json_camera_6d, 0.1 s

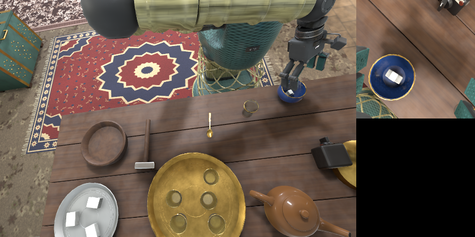R 419 -138 581, 36 66 66, -81 57 -14, 112. Camera 1492, -12 -38 -92
{"arm": {"position": [0.419, -0.138, 0.581], "rotation": [0.465, 0.485, -0.741, -0.811, 0.569, -0.136], "gripper": 0.112}}

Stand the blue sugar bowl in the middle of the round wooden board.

{"arm": {"position": [0.451, -0.150, 0.611], "rotation": [0.466, 0.482, -0.742, -0.808, 0.574, -0.135], "gripper": 0.112}}
